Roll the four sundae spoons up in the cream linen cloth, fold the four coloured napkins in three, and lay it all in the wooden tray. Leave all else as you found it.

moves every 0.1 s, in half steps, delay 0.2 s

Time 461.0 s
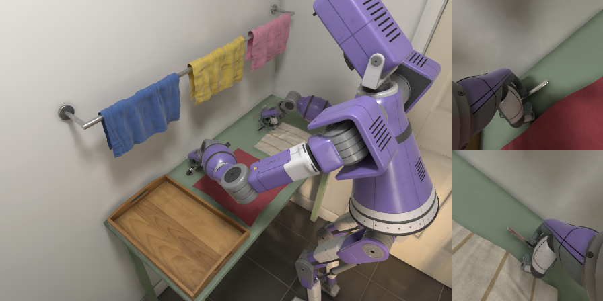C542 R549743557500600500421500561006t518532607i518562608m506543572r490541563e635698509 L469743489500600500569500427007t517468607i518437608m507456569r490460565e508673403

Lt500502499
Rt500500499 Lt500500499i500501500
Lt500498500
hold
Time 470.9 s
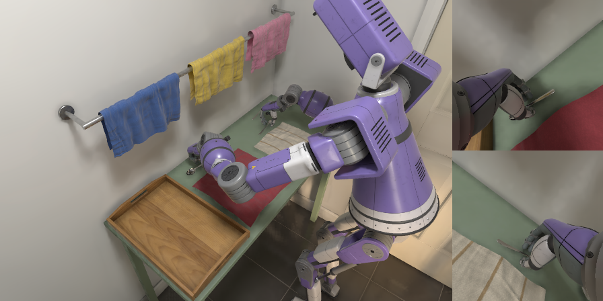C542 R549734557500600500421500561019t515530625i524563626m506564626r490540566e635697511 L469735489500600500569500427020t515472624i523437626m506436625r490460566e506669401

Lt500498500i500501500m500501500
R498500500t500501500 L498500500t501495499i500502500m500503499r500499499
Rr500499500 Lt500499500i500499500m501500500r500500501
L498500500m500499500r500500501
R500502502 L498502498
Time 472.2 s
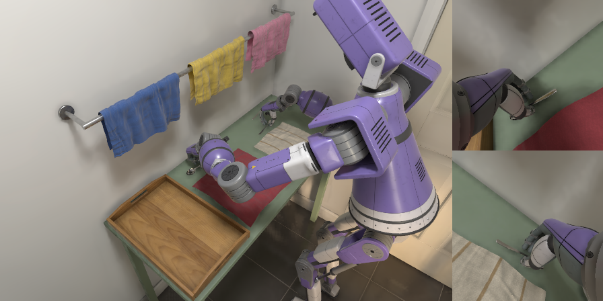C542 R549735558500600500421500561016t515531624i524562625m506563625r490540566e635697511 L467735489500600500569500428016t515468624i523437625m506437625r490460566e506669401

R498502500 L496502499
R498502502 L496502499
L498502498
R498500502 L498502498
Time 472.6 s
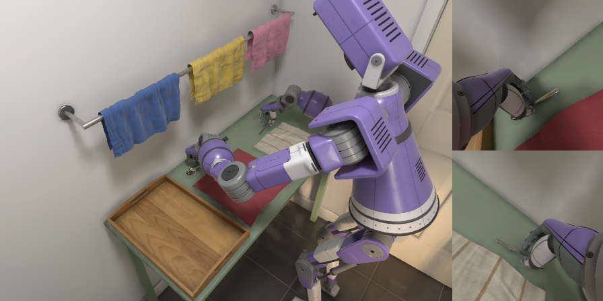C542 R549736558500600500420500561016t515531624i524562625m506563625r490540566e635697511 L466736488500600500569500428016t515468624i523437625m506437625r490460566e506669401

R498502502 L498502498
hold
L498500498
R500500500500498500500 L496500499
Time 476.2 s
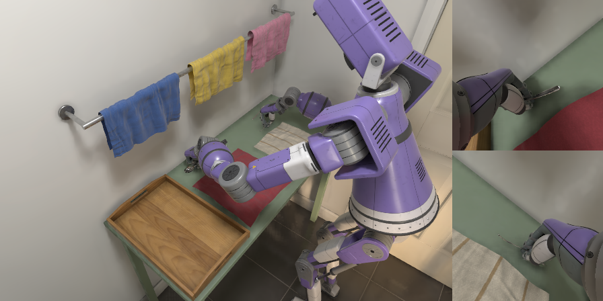C542 R548739559500600500420500560000t515543623i523551625m507552624r490541559e634697511 L465739488500600500569500428000t515456623i524449625m507448624r490460559e507670402

R500490500 L500492500r500499498
R500484502r500501499 L500486500
R502482500 L500482500t501495498i499503499m499502499r500499499
R502480500 L500478500t500498500i499502500m500501500r500499500
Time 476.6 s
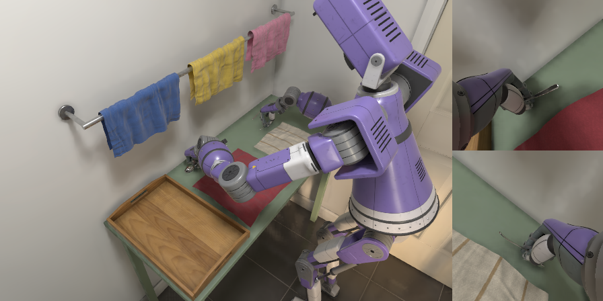C542 R548738559500600500420500560000t515543623i523551625m507552624r490542556e634697511 L465738488500600500569500428000t515456623i524449625m507448624r490458557e507669402

R500480500t501505498i499496499m499498499 L500480500r500499501
R498480500t500502500i500498500m499499500 L500480500
R500480498t500501500r500500502 L500480500t501496499i500503499r500500501
R500484500 L500484500m499502499r500501501
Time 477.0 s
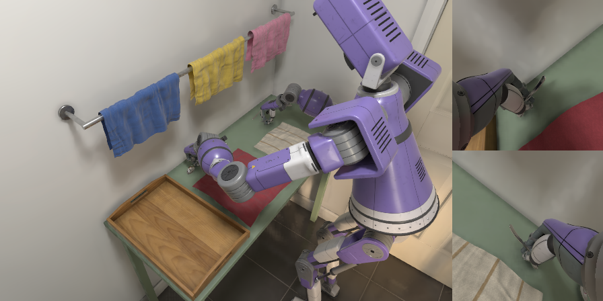C542 R548733559500600501420500560000t515543623i523551625m506552624r490543556e634696513 L465734488500600500569500428000t515457624i523448625m506448625r490457556e506668401

R500490500t501503499r500499503 L500488500
R500494500 Li499503499
L500498500
hold
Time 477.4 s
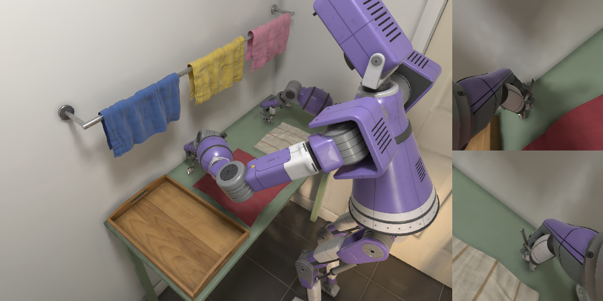C542 R548730559500600500420500560000t515542624i524551625m506552625r490542558e634696513 L466730488500600500569500428000t515457624i524449625m506448625r490458557e505667400

hold
R500504500 L500504500
R500508500 L500508500
R500514500 L500514500
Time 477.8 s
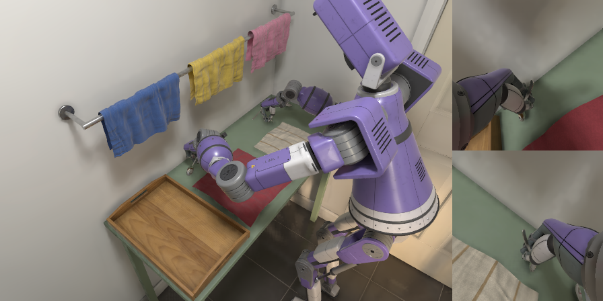C542 R548730559500600500420500560000t515542624i524551625m506552625r490542559e634696513 L465730488500600500569500428000t515457624i524449625m506448625r490458558e505667400

R500518500 L500518500t500495498m500502499
R500522500i499497499 L500522500
R500522500 L500522500
R500520500 L502520500
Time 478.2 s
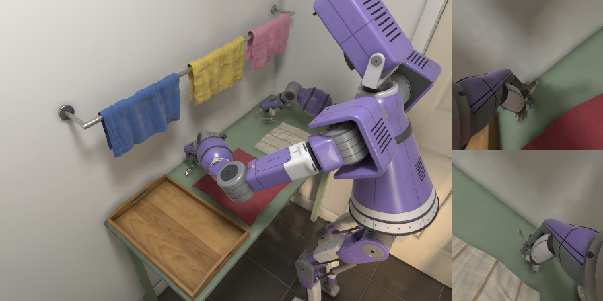C542 R548732559500600500420500560000t515542624i524551625m506552625r490542559e634696513 L465733488500600500569500428000t515457624i524449625m506448624r490458558e506668401

R500520500t501504499 L502518500i499504498m500503499
R500516500m500498499r500500499 L500516500t501495498r500499499
R500510500 L498512500t501494498
R500504500t501505498
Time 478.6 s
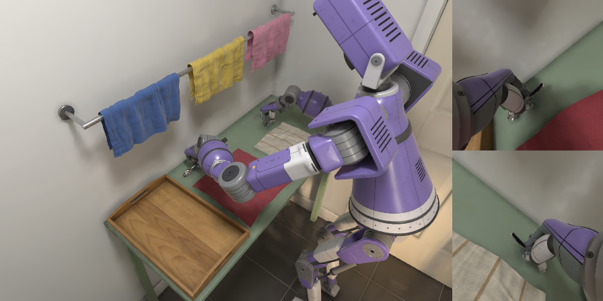C542 R548737559500600500420500560000t515542624i523551625m506552625r490542559e634697512 L466737488500600500569500428000t515457623i524449625m506449624r490458558e507670402

Rr500501499
Ri499496498 Lr500500499
R500500500m500498499
hold
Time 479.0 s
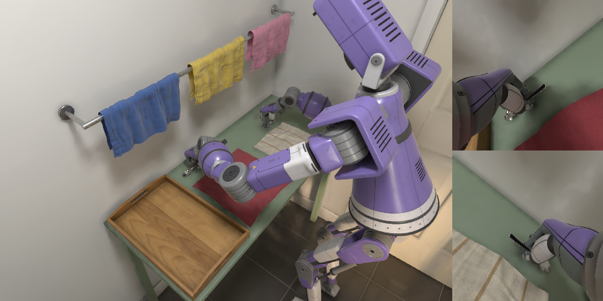C542 R548738559500600500420500560000t515543623i523551626m506551624r490542558e634697511 L465739488500600500569500428000t515457623i524449625m506449625r490457557e507670402

Rt500501500i500501500m500501500r500499502 Lt501498499i499500500m500499500r500501502
Rt500494501i501507501m501507501r500499505 Lt500506500i500494500m500493500r500501505
Rt500489501i501510501m501511501r500499505 Lt500512501i501491501m500489501r500503507
Rt500489501i500510500r500499506 Li501490500r500502507
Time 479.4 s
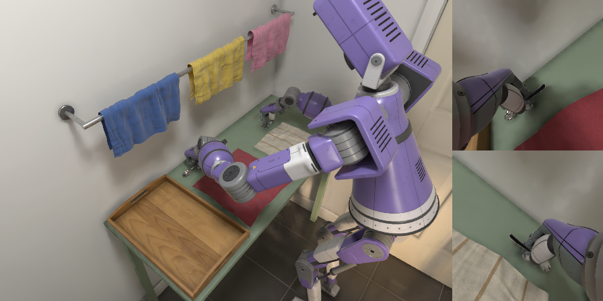C542 R548738559500600500420500560000t515543623i524551625m506552624r490542558e634697511 L465739488500600500569500428000t515457623i524449625m506449625r490457556e507670402

Rm500505500 Li500493500r500501505
Rr500499503
hold
hold
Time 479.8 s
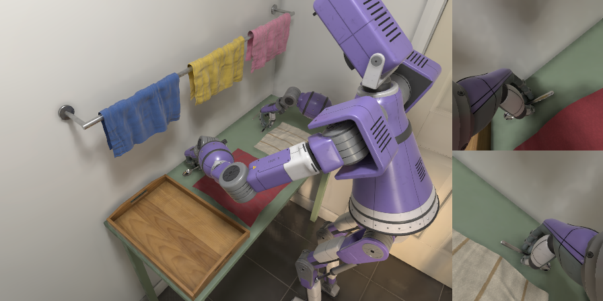C542 R548738559500600500420500560015t515532625i524562625m507562625r490541565e634697511 L465739488500600500569500428015t515468624i524438625m506438626r490460565e507670402

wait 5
R500498502 L500498498
R502496502 L497496497
R502496502 L495494497
R502496502 L497494497
hold
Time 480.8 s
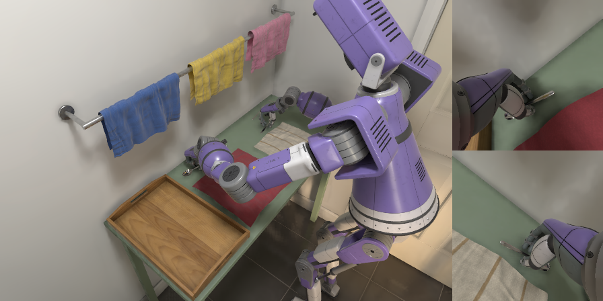C542 R548738559500600501420500560017t515531625i524563625m506563625r490540566e634697512 L465738488500600500569500428017t515469624i524437625m506438626r490460566e507670402

hold
hold
R503500503 L498500498
R506500507500498500500 L493500495500502500500
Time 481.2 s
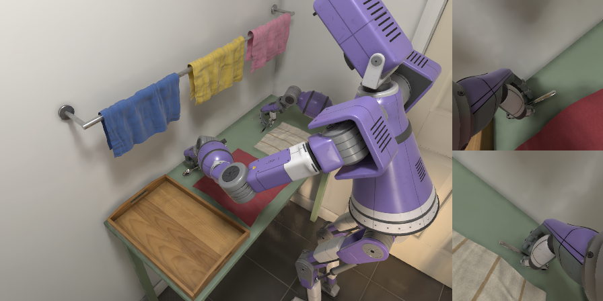C542 R549737559500600500420500560017t515531625i524563625m506563625r490540566e635697512 L465738487500600500569500428017t515469624i524437625m506438626r490460566e507670401

R506500509 L490500492500504500500
R506500511500498500500 L490500492500506500500
R506500511500498500500 L492498493500506500500
R506500509500496500500 L495498495500504500500
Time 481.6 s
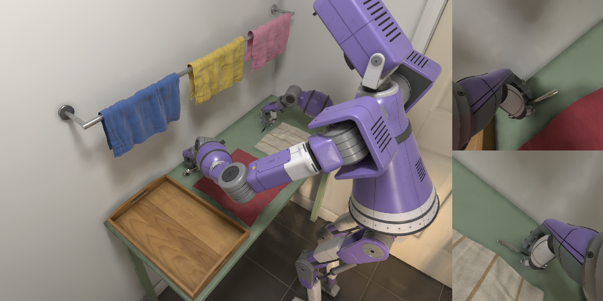C542 R550737561500600500419500559017t515531625i524563625m506563625r490540566e635696512 L463738486500600500568500426017t515469624i524437625m506438626r490460566e506669401

L497500497
hold
hold
Rt500506500i500495500m500495500 Lt500495500i500505500m500506500
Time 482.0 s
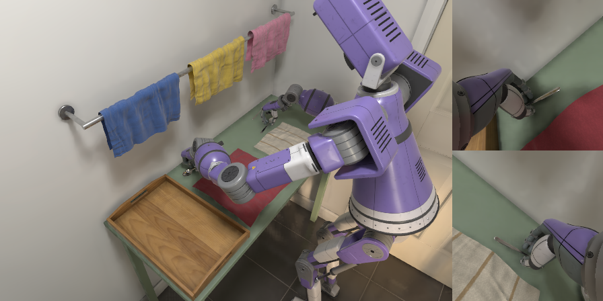C542 R551737562500600501418500557017t515531625i524563625m506563625r490540566e636696514 L462737485500600500566500425017t515469624i524437625m506438626r490460566e506669400

hold
Rt500506500i500495500m500495500 Lt500495500i500505500m500506499
Rt500506500i500495500m500495500 Lt500495500i500505500m500506499
Rt500505500i500495500m500495500 Lt500496500i500505500m500505500
Rt500506500i500494500m500495500 Li500505500m500502500
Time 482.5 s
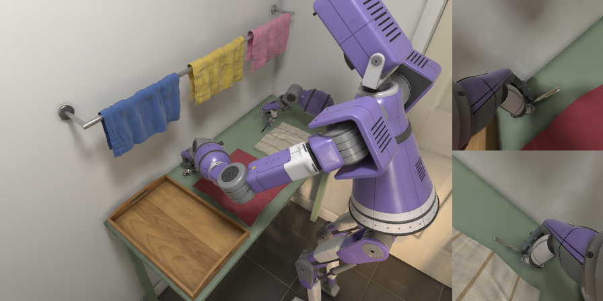C542 R551737562500600501418500557007t515536625i524558625m506558625r490540566e636696514 L462737485500600500566500425007t515464624i524442625m506443626r490460566e506669400

Rt500504498i499498499m500498499 Lt500498499i500501500
R502502500t501509497i499497498m499497498r500500499 Lt500493498i499502499m500503498
Rt501513495i498496498m499495497r500500497 Lt501489496i498503498m500505497r500500497
Rt501513495i499494498m499494497 Lt501488496i498505498m500506497
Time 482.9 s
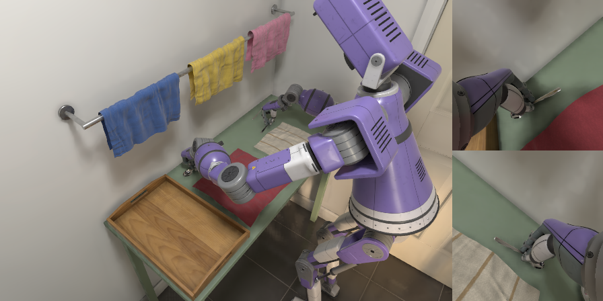C542 R551737562500600501418500557001t515539626i524555626m507555626r490540566e636696514 L462737485500600500566500425002t515462625i524446626m506446626r490460566e506668400

Rr500500497 Lt501493498i500502499m500504498r500500497
Rt501507498i499496499m500496498r500500497 Lt500495498r500500497
Rt500505499r500500497
Lr500499498
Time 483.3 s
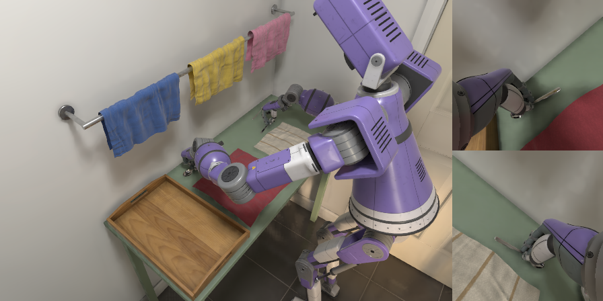C542 R551737562500600501418500557000t515542624i524555626m506555626r490540563e636696514 L462737485500600500566500425000t515460624i523447625m507446625r490460563e506668400

Ri499496498r500501498
hold
hold
hold
hold
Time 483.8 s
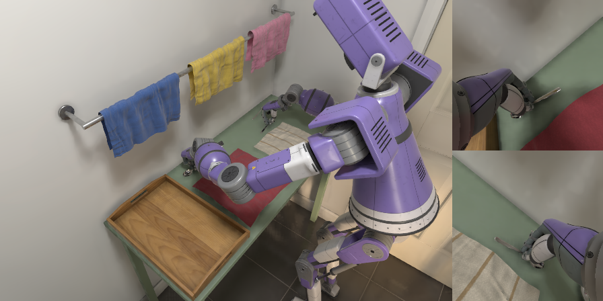C542 R551737562500600501418500557000t515541624i523554625m506555626r490541559e636696514 L462737485500600500566500425000t515460624i524447625m507446625r490459560e506668400

hold
Rt500506498i500498500
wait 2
R500500500 L500498500
R500496500 L500494500e494492499
R500490500 L500488500
R500486500t501506498i499497499r500500501 L498484500t500496499m499502499
R500482500m500497499r500501500 L498482500t500496499
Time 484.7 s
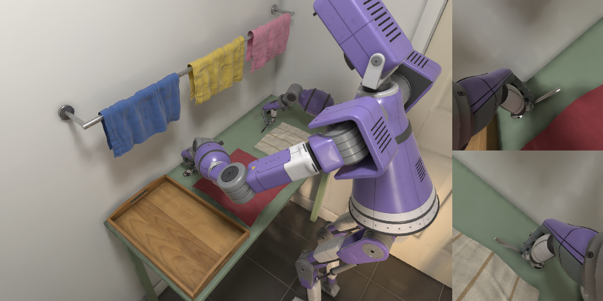C542 R551736562500600500418500557000t515543624i523554626m506554625r490541559e636696514 L462737485500600500566500425000t515458623i524447625m507448625r490459560e506668400

R500482500t501507498i499496499 L500482502t501495498i499502499m500502499r500499499
R500482502t501508497i500496498m500496498r500501498 L500482500t501494498m500503499r500499498
R500482502t501509497i499495498m499495498 L500482500t501493498i499503499r500499498
R500486500i499495498r500501498 L500486500r500499498
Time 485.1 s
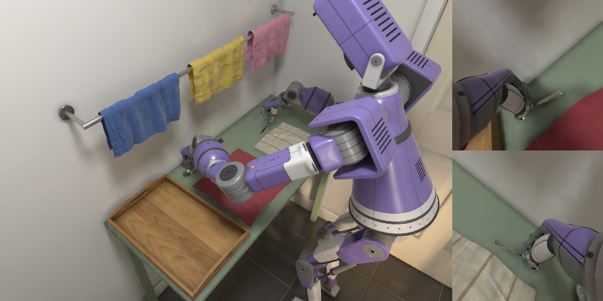C542 R551733562500600500418500557000t515544624i523553625m506553625r490542559e637695515 L462733485500600500566500425000t515457623i524447624m506448624r490459560e505666399

R500490500t501509497 L500492500m500503498r500499498
Rr500500499 L500496500t500501500i500501500m500501500r500499498
Rt500502500i500499500m500499500r499500499 Lr500501501
Rt500502499r500499501 Lr500501502
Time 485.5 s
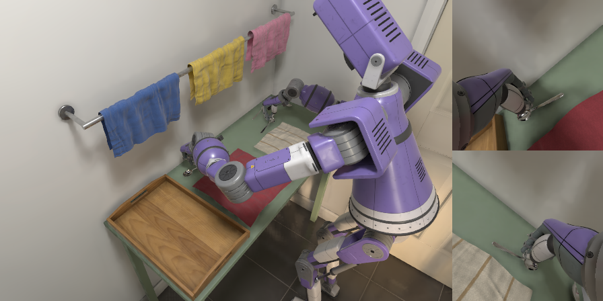C542 R551730562500600500418500557000t515545624i523553625m506552625r490543557e637695515 L462730485500600500566500425000t515456623i523447625m506449624r490457557e504665398

Ri500498499r500499502 Lt500499500r500501503
Rr500499503
R500502500t500499500i500501500m501501500r500499503 L500502500t500501500i500498500m500497500r500501503
R500506500t500493501i500506501m501506500r500499505 L500506500t500506500i500493500m500493500r500501505
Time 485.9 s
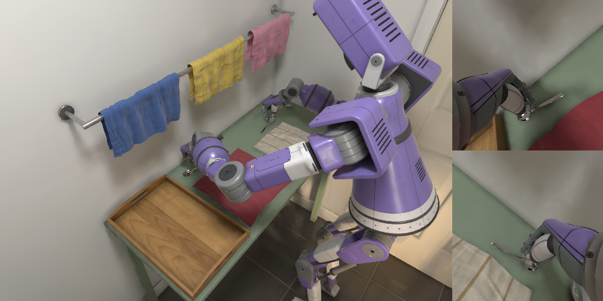C542 R551730562500600500418500557000t515544624i524553625m506553625r490542557e636695516 L462730485500600500566500425000t515458623i523448625m506449625r490458558e504665398

R500512500t500488501i500509501m500509500r500499506 L500512500t500510501i501491501m500490501r500501506
R500514500i500508500m500508500r500499505 L500514498t500509501i500493501r500501505
R500516500 L500516498
R500516500 L500516500m500498500
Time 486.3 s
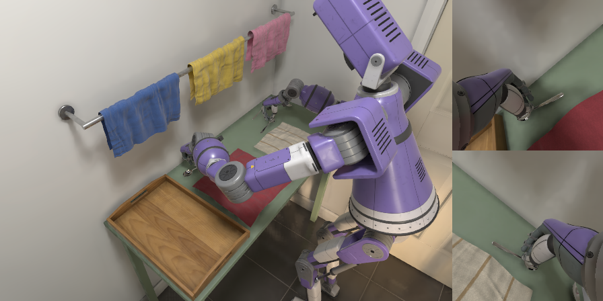C542 R551731562500600500418500557005t515538625i524558626m506558625r490541563e636695515 L462731485500600500566500425007t515464624i524442625m506442625r490459564e504666399

R500516500 L500518500i500499500
R500516500 L500516500
R500516500 L500516500
R500516500 L500514500
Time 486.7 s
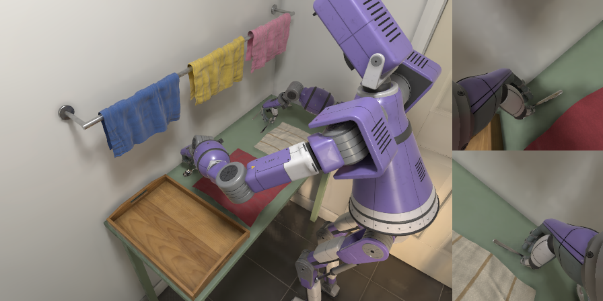C542 R551734562500600501418500557016t515532625i524563626m506562625r490540566e636695514 L462735485500600500566500425016t515469624i523438626m506438626r490460566e505667399

R500512500 L500512500
R500508500 L500508500
L500504500
R500502500
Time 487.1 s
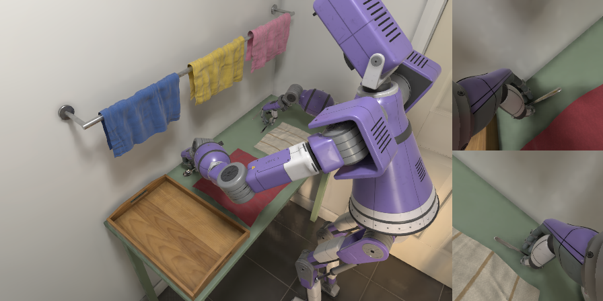C542 R551738562500600500418500557016t515532625i524563626m506562625r490540566e636696514 L462738485500600500566500425016t515469624i524438626m506437626r490460566e506668400

hold
hold
Rt500507500i500494500m500495500 Lt500495500i500506500m500506500
hold
Rt500507500i500494500m500495500 Lt500495500i500506500m500506500
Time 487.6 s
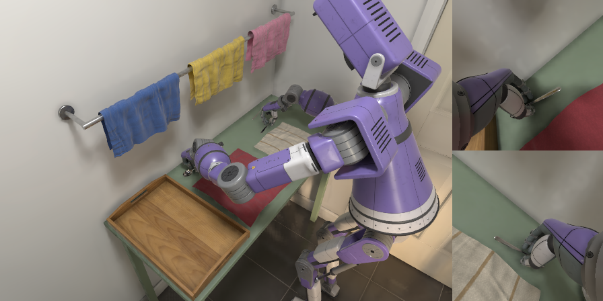C542 R551738562500600500418500557015t515532625i524562626m506562625r490540566e636696514 L462738485500600500566500425016t515469624i524438626m506438626r490460566e506668400

Rt500506500i500494500m500495500 Lt500495500i500506500m500506500
Rm500495500 Lt500496500i500506500m500506500
Rt500504499i499497499m500499500 Lt500499499i500502499m500501499
Rt501509497i499496498m500498498r500500499 Lt500494498i499503498m500502498r500500499
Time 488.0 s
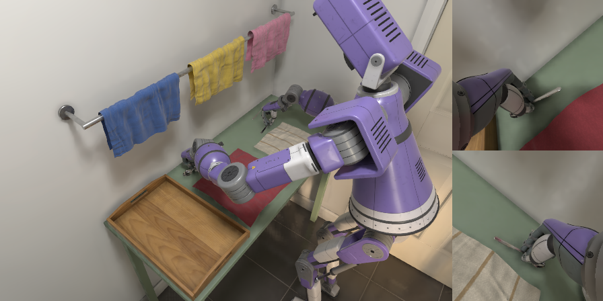C542 R551738562500600500418500557003t515538626i525556626m507556626r490540566e636696514 L462738485500600500566500425003t515463625i524445626m506445626r490460566e506668400

Rt501513495i498495497m499497497r500500497 Lt501489496i499504498m500503498r500500497
Lt501490497i499503499
Rm499495498r500500497 Li499504498r500500497
Rt502510497m500495498r500500497 Li499505498m499504498r500500497
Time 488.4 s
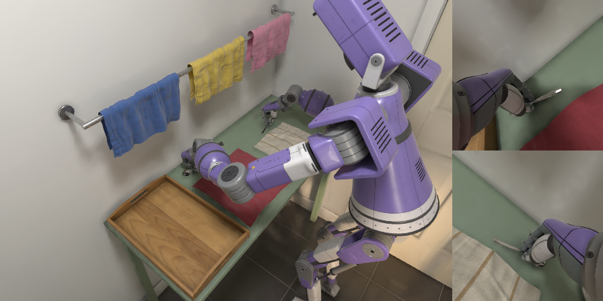C542 R551738562500600500418500557001t514540625i524556626m506556625r490540564e636696514 L462738485500600500566500425001t515462624i524446626m507446626r490460564e506668400

Lr500500497
Ri499494498r500500497 Lr500500497
hold
Rr500501497 Lr500499497
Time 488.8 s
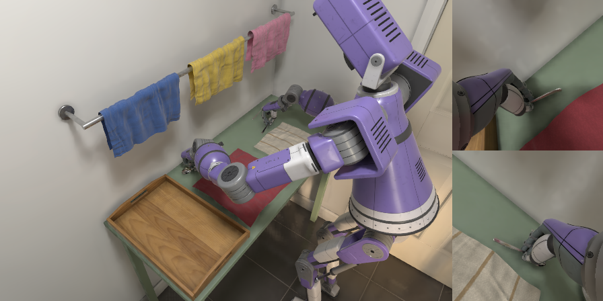C542 R551738562500600500418500557001t514540625i524556625m506556625r490540560e636696514 L462738485500600500566500425000t515461624i524447625m506447625r490460561e506668400

hold
hold
Rr500501499 Lt502493498r500499499
hold
hold
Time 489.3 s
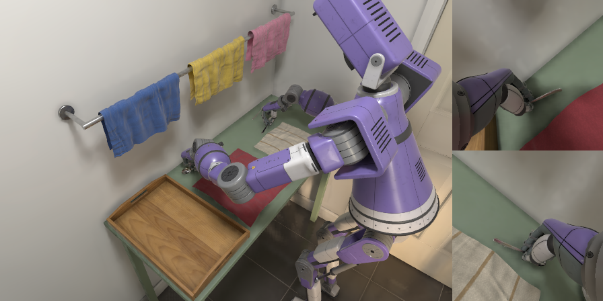C542 R551738562500600500418500557001t514540625i524556625m506556625r490542557e636696514 L462738485500600500566500425000t515461624i524447625m506447625r490458557e506668400

R500496500r500501499 L500496500r500499499
R500492500 L500492500
R500488500 L500488500
R500484500 L500484500
R500482500m500498499 L500482500
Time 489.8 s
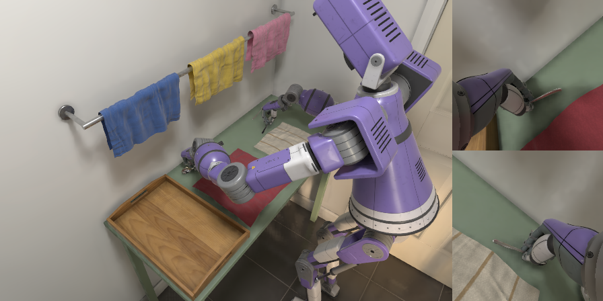C542 R551737562500600500418500557000t514542624i524555625m506555625r490543556e636696514 L462737485500600500566500425000t515461624i524447625m506447625r490457556e506668400

R500482500t501505498m500499499 L500482500
R500482500t501503499i500498500m500499500r500500501 L500482500
R500482500 L498482500
R500486500r500500502 L500486500
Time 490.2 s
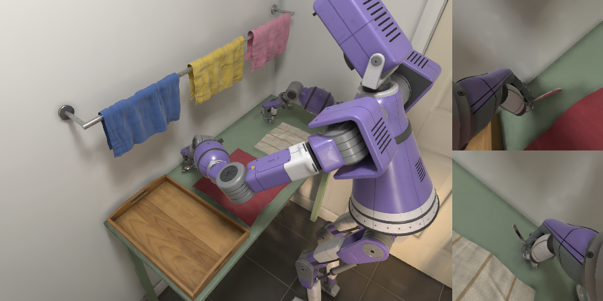C542 R551733562500600500418500557000t515545623i523553625m506554624r490543556e636695515 L462733485500600500566500425000t515460624i524447625m506447625r490457556e505667399

R500490500t501504499 L500492500
L500496500
hold
Ri499497499
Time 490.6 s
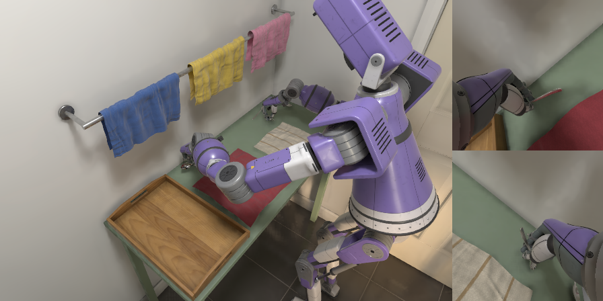C542 R551731562500600500418500557000t515544624i524553625m506554625r490543558e636695515 L462731485500600500566500425000t515460624i524447625m506447625r490457556e504666398

hold
hold
R500506500
R500512500
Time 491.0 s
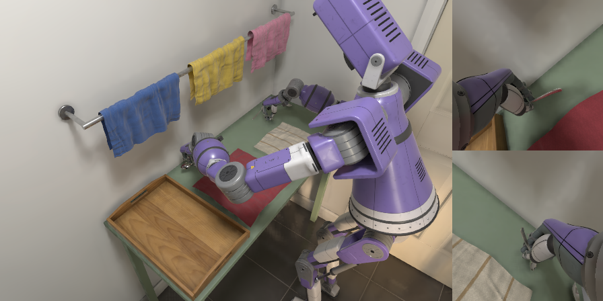C542 R551731562500600500418500557000t515544624i524553625m506554625r490543558e636695515 L462731485500600500566500425000t515460624i524447625m506447625r490457556e504666398

R500518500
R500520500t501505498m500498499
R500522500
R500522500
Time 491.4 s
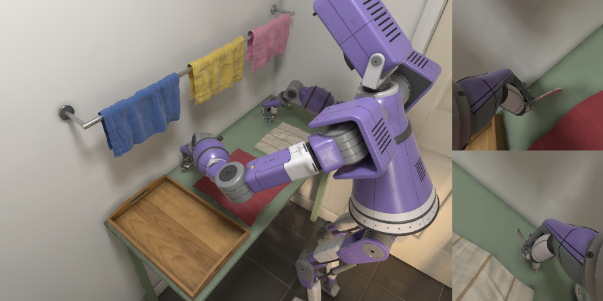C542 R551733562500600500418500557000t515544624i523553625m506554625r490543558e636695515 L462731485500600500566500425000t515460624i524447625m506447625r490457556e504666398

R502520500
R500514500
R500506500t501506498r500500499
R500502500
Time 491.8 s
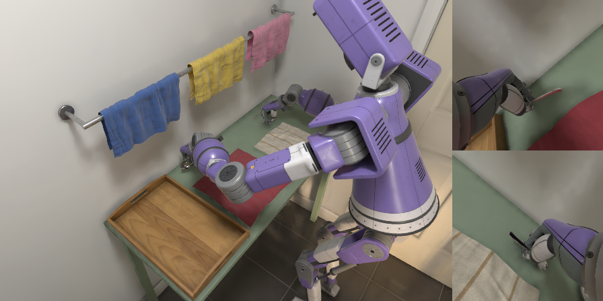C542 R551738562500600500418500557000t515544624i524553625m507554625r490543558e636696514 L462731485500600500566500425000t515460624i524447625m506447625r490457556e504666398

hold
Ri499497499
hold
Rt500498500i500503500m500503500r500499502
Rt500485501i502515501m500513501r500499505
Rt500476501i501517501m500517501r500499505
